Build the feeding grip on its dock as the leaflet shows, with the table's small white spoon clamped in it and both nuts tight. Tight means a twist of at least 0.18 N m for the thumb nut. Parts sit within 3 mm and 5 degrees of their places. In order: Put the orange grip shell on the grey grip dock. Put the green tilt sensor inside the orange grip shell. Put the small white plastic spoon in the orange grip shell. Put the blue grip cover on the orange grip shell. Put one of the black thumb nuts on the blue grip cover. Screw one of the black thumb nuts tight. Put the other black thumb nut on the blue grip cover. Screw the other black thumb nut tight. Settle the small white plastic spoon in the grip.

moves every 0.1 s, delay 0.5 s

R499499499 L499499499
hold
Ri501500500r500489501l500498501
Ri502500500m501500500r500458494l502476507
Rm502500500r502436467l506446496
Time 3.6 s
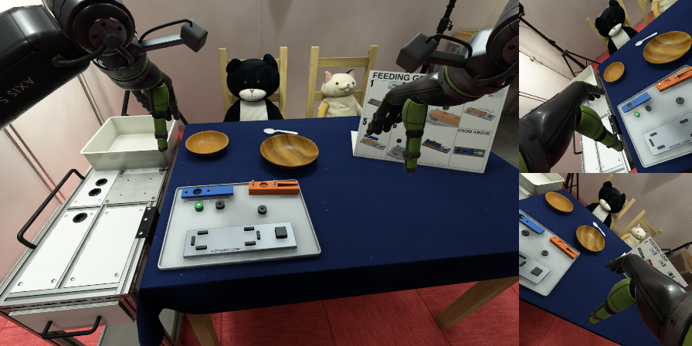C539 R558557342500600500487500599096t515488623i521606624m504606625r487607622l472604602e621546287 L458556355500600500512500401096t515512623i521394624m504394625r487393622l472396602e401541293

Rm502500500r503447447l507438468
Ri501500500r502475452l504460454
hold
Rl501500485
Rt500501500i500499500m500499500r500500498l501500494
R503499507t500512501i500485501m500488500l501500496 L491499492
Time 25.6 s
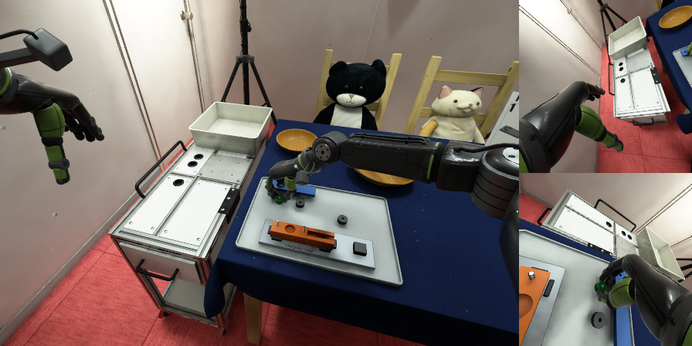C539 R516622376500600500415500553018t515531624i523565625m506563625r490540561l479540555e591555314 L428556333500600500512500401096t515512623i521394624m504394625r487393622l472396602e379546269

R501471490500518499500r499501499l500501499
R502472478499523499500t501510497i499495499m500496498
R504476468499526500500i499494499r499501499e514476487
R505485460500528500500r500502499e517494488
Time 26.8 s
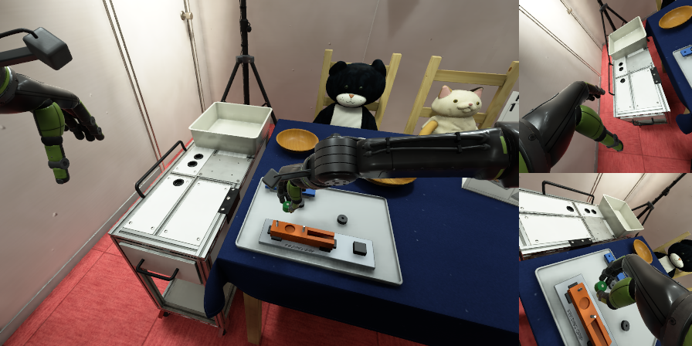C539 R520606348500600501478499598017t515532624i524564625m507563625r490543556l478542551e599540308 L428555333500600500512500401096t515512623i521394624m504394625r487393622l472396602e379546269

hold
hold
hold
R501500499
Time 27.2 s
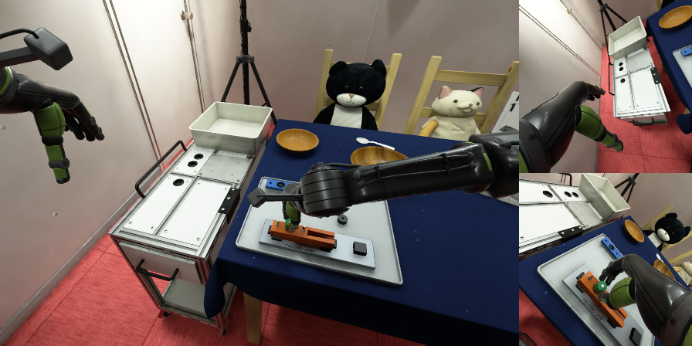C539 R520611344500600501494499600017t515532624i524564625m507563625r490543556l478542551e596542310 L428555333500600500512500401096t515512623i521394624m504394625r487393622l472396602e379546269

R501501499
R501504499
R501505499
R501506499
R500505499
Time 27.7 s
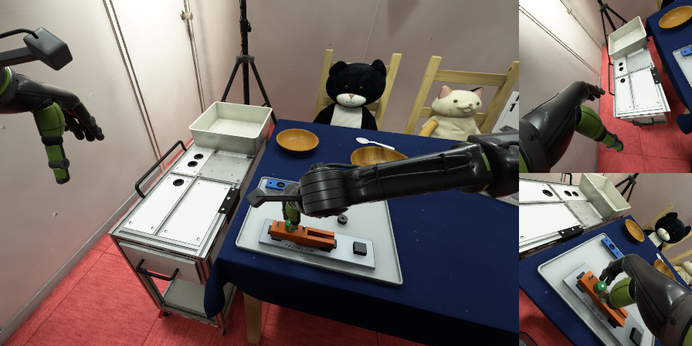C539 R520611344500600501494499600017t515532624i524564625m507563625r490543556l478542551e596543310 L428555333500600500512500401096t515512623i521394624m504394625r487393622l472396602e379546269

R500503499
hold
hold
hold
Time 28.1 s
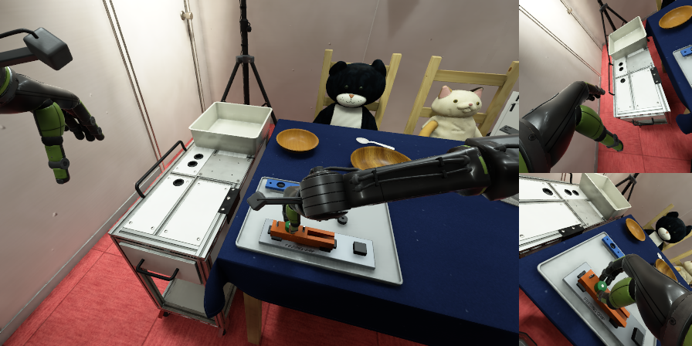C539 R520613344500600501494499600017t515532624i524564625m507563625r490543556l478542551e596544310 L428555333500600500512500401096t515512623i521394624m504394625r487393622l472396602e379546269

Rt501505498i499497499m500498499
Rt499500500i500499500m500499500
Rt500498500i500502500m500502500
Rt500496500i500504500m500505500
Rt500496500i500505500m500505500
Rt500496500
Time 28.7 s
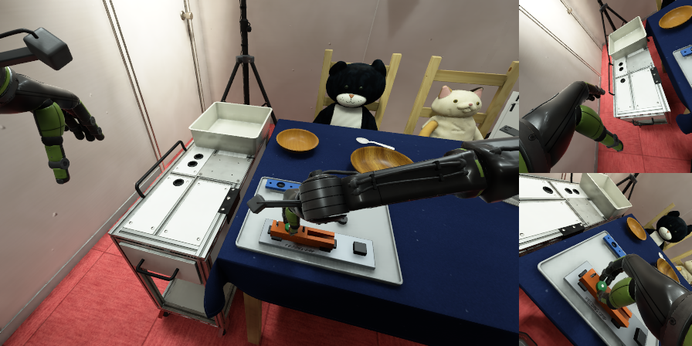C539 R520615344500600501494499600017t515532624i524564625m507563625r490543556l478542551e596545311 L428555333500600500512500401096t515512623i521394624m504394625r487393622l472396602e379546269

Rt500497500i500501500r500500503l500500503
Rm500501500r500499504l501498505
Rr500498507l500499503
Rt500499500l501498505
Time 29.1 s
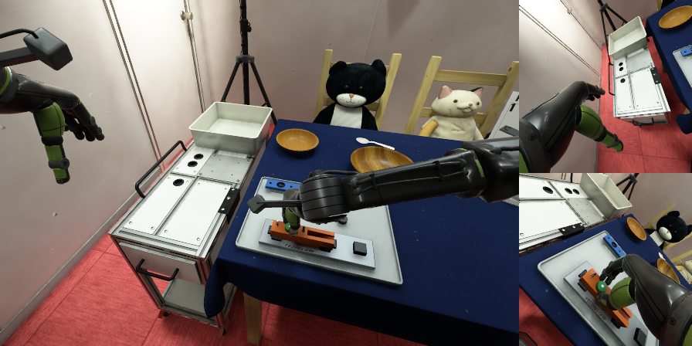C539 R520614344500600501494499600021t515529624i524566625m507565625r490543556l478542551e596545311 L428555333500600500512500401096t515512623i521394624m504394625r487393622l472396602e379546269

Rr500500503l500499504
Rr500500502
Rr500500502
R501494499t500504500i500496500m500496500r500499503e499493499
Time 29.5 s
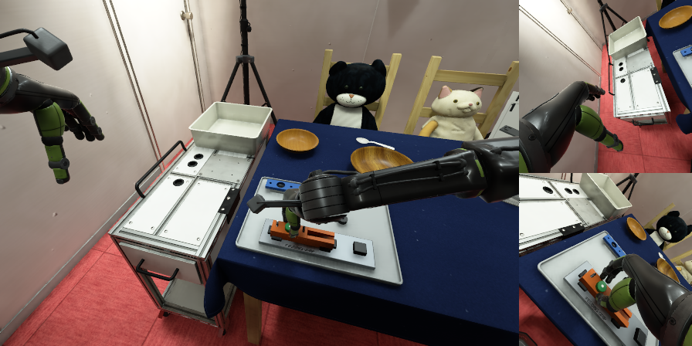C539 R520614344500600501494499600029t515525624i524569625m507568625r490543558l478541554e596545311 L428555333500600500512500401096t515512623i521394624m504394625r487393622l472396602e379546269

R501483499r500499502
R501474503i500496500m500496500
R503471508t500503500i500496500m500497500
R503477509i500499500m500499500
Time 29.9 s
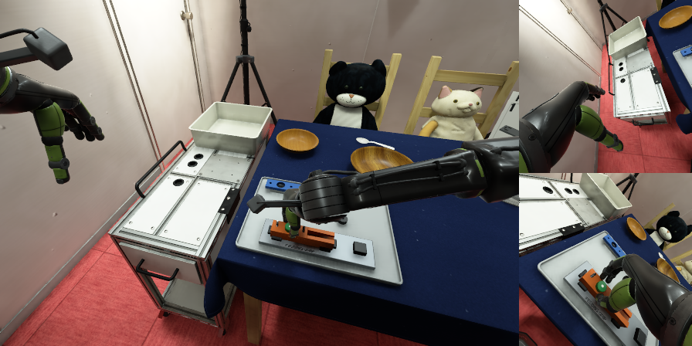C539 R520614344500600501494499600029t515525624i524569625m507569625r490541564l478539559e596545311 L428555333500600500512500401096t515512623i521394624m504394625r487393622l472396602e379546269

R502488504t501509498i499496499m499496499r500500498l501500499
Rt500502500i500499500m500499500r500500499l501500500
R500499499t501508498i499495499m500495499r500500498l500500499
Rt500499500i500501500m500499500r500500501l500500501
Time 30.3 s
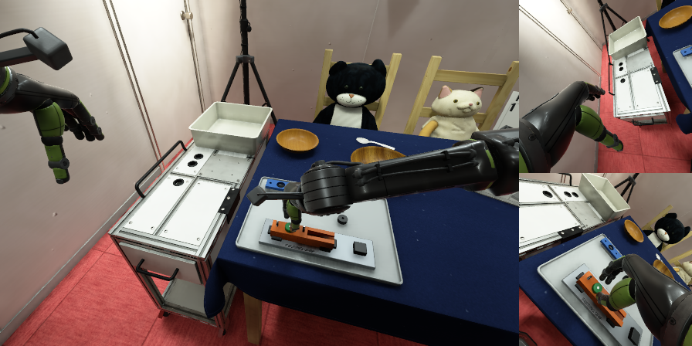C539 R520608344500600501494499600022t515528624i524565625m507565625r490540566l478539559e597541310 L428555333500600500512500401096t515512623i521394624m504394625r487393622l472396602e379546269

Rt500497501m500501501 B501497503
Rt499495502i501503501 B505488510
B511475520
B516462530
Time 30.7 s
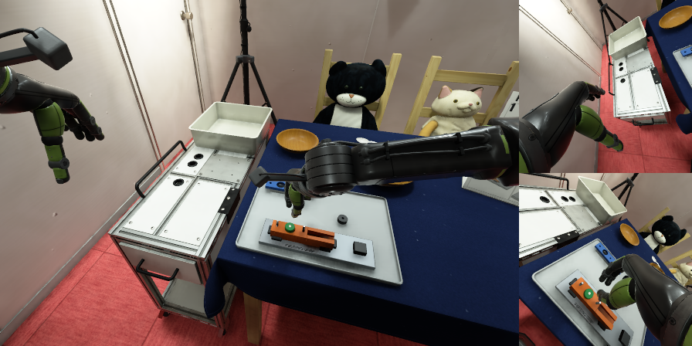C539 R521602347500600501494499600013t516534623i523562625m506562624r490540565l479539559e598538308 L428555333500600500512500401096t515512623i521394624m504394625r487393622l472396602e379546269

B520453538
B523447543
B525445546
B525446546
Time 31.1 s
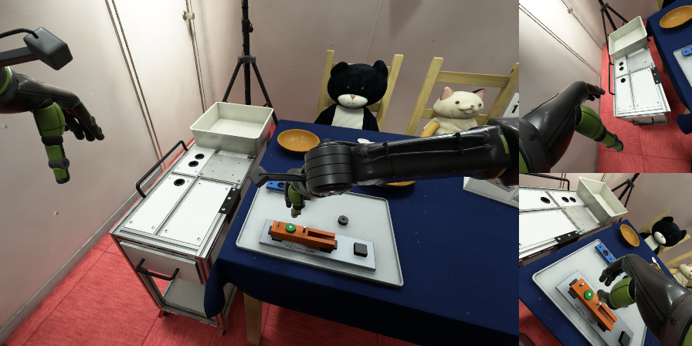C539 R521602347501600501494499600015t515532624i523563625m506562625r490540566l479539559e599538309 L429555333500600501512500401096t515512623i521394624m504394625r487393622l472396602e380546270

B523450542
B519457535
B514467527
B509479517
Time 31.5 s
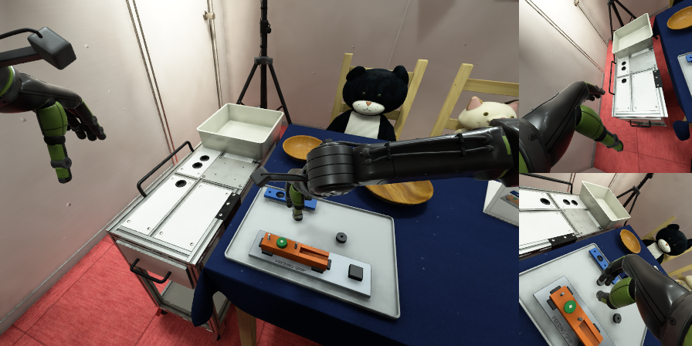C539 R521603347500600501494499600017t515531625i524563625m506563626r490540566l479539559e598538308 L429555333500600500512500401096t515512623i521394624m504394625r487393622l472396602e379546270

hold
hold
hold
hold
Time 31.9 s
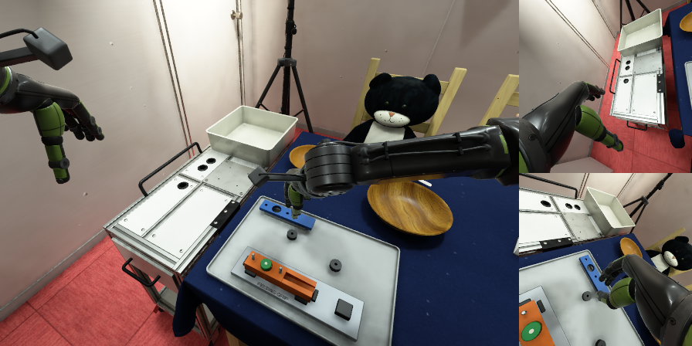C539 R521603346500600500494500600017t515531625i524563625m506563626r490540566l479539559e596538308 L428555333500600500512500401096t515512623i521394624m504394625r487393622l472396602e378546268

hold
hold
hold
hold
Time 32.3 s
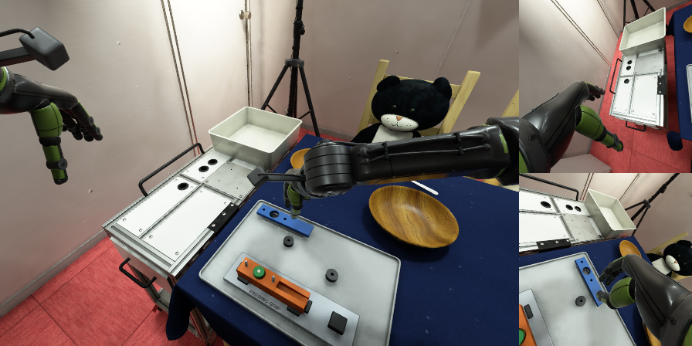C539 R521602346500600501494499600017t515531625i524563625m506563626r490540566l479539559e597538308 L428555333500600500512500401096t515512623i521394624m504394625r487393622l472396602e379546269

R502499500
R514499504500503500500
R529499510500505500500
R543499515501508500500
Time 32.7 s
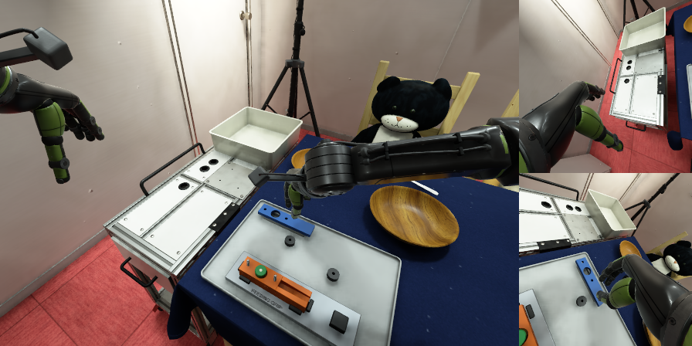C539 R521603347500600501494499600017t515531625i524563625m506563626r490540566l479539559e597538308 L428555333500600500512500401096t515512623i521394624m504394625r487393622l472396602e379546269

R551500519501510500500e529504477
R555500520501510500500
R555499520501510500500
R555499520501510499500
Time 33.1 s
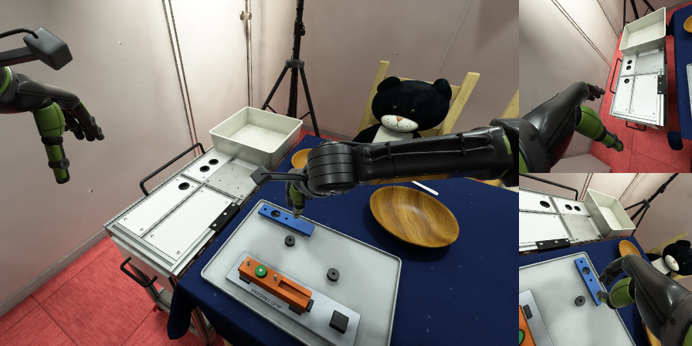C539 R523603347500600501496499600017t515531625i524563625m506563626r490540566l479539559e599539307 L428555333500600500512500401096t515512623i521394624m504394625r487393622l472396602e379546269

R555499520501510499500
R554499520501510500500e515503481
R554500520501510500500
R554499520501511499500
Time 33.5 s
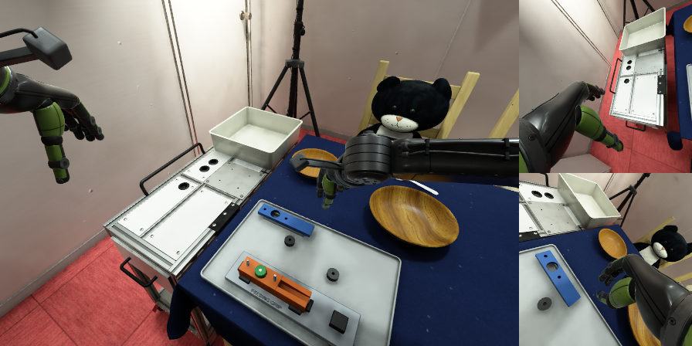C539 R544603355500600501509499600017t515531625i524563625m506563626r490540566l479539559e611541298 L428555333500600500512500401096t515512623i521394624m504394625r487393622l472396602e379546269

R554500520501511499500
R554499520501510499500
R554499520501510499500
R554499520502510499500e500500500
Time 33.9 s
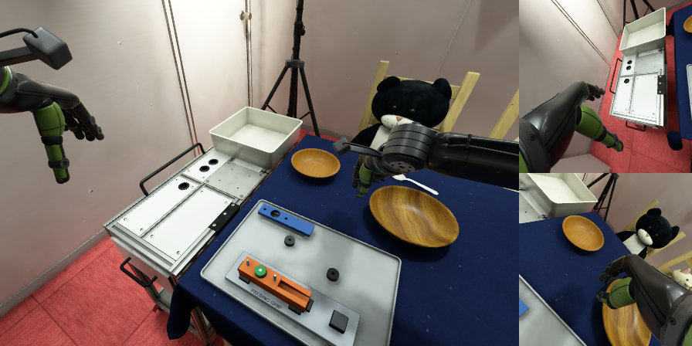C539 R567603365500600502524498597017t515531625i524563625m506563626r490540566l479539559e620544289 L428555333500600500512500401096t515512623i521394624m504394625r487393622l472396602e379546269

R554499520502510499500e498499503
R554499520501511500500e495500508
R553501519501511500500e493502512
R550510518501510499500e490504516
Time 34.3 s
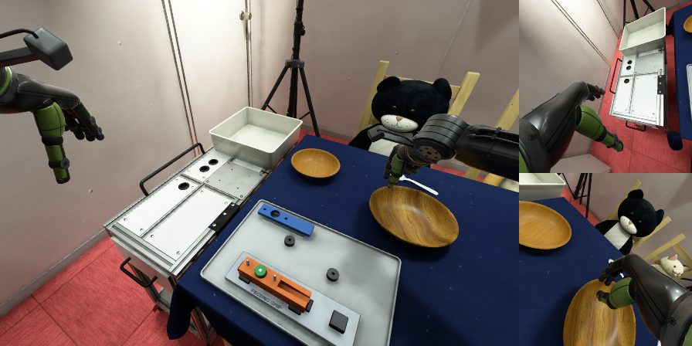C539 R591603374502600503538497592017t515531625i524563625m506563626r490540566l479539559e623547285 L428555333500600500512500401096t515512623i521394624m504394625r487393622l472396602e378546269

R544518517501510499500
R527522510501508499500
R510520504501505499500
R501512500
